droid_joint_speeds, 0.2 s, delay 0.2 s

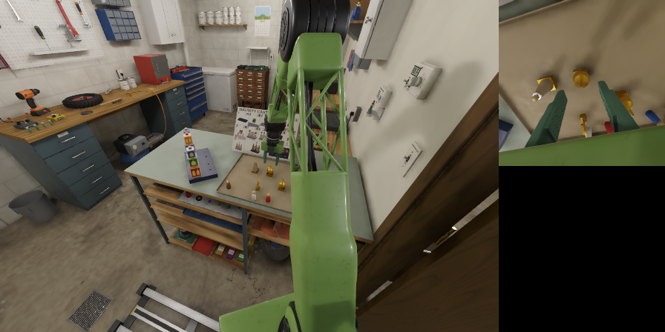R joints 11 34 112 0 35 23, 767 -141 92, 0 0 -100, -56 -83 0, 55. Torso joints 637. Base. Head -14 38. Camera 24 173 691, 77 -20 -61, -25 -97 0

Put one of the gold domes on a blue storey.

[0.00, 0.07, 0.03, 0.00, -0.10, 0.00, 0.47, 0.000, 0.000, 0.000, 0.00, 0.00, 0.00]
